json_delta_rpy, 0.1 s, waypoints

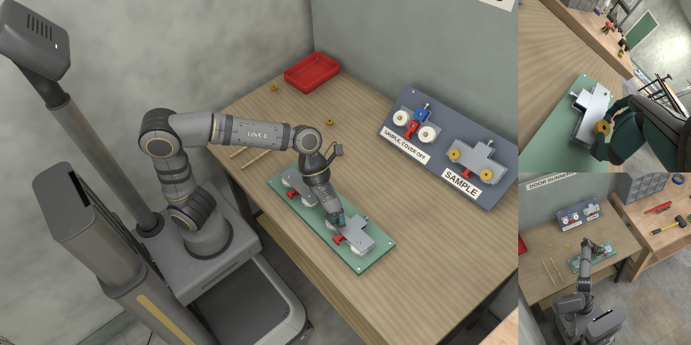R 314 -260 43, 1 1 -100, -28 -96 -1, 10, tips 14 24 90, 16 55 91, 5 38 52. Base. Camera -17 -661 891, 25 59 -77, 80 -57 -17

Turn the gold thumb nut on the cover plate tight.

{"arm": {"position": {"x": 1.3, "y": -0.2, "z": -0.6}, "rotation": {"roll": -0.5, "pitch": 0.4, "yaw": -35.5}, "grip": 0.00, "thumb": {"thumb_x": 1.4, "thumb_y": 13.1, "thumb_z": -5.7}, "index": {"index_x": 1.1, "index_y": -14.0, "index_z": -6.8}, "middle": {"middle_x": 0.0, "middle_y": 0.0, "middle_z": -0.1}}, "base": {"forward": 0.1, "left": 0.1, "turn_left": 0.0}}
